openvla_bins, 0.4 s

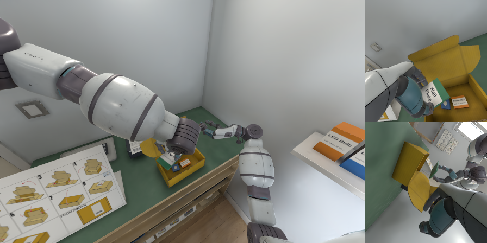R 136 16 730, -66 -48 58, -75 36 -56, 32, tips 21 31 153, 30 84 154, 6 84 154. L -54 149 568, 6 74 66, 74 42 -53, 54, tips 22 -25 153, 30 -99 155, 5 -100 155. Base. Camera 1529, 0 -78 -62

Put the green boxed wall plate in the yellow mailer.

128 128 128 128 128 128 68 128 128 128 128 128 128 128 128 128 153 144 181 120 152 167 84 128 128 128 128 128 128 128 128 128 128 128 128
